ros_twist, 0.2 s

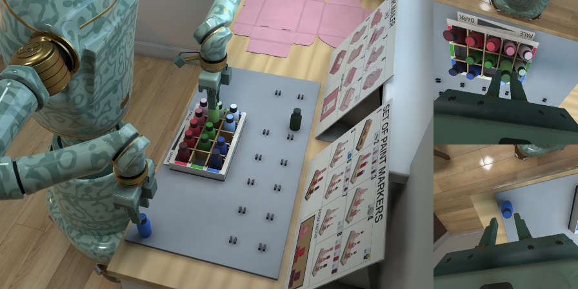R 379 -393 109, 0 -1 -100, 0 100 -1, 36. L 443 -25 129, 0 -1 -100, 0 100 -1, 20. Base. Camera 718 -927 983, -19 65 -74, 96 28 -1

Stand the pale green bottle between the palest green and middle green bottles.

right_twist: {linear: {x: -0.001, y: 0.004, z: -0.014}, angular: {x: 0.00, y: 0.00, z: 0.00}}
right_gripper: {position: 0.036}
left_twist: {linear: {x: 0.001, y: 0.002, z: -0.022}, angular: {x: 0.00, y: 0.00, z: 0.00}}
left_gripper: {position: 0.016}
cmd_vel: {linear: {x: 0.000, y: 0.000}, angular: {z: 0.00}}
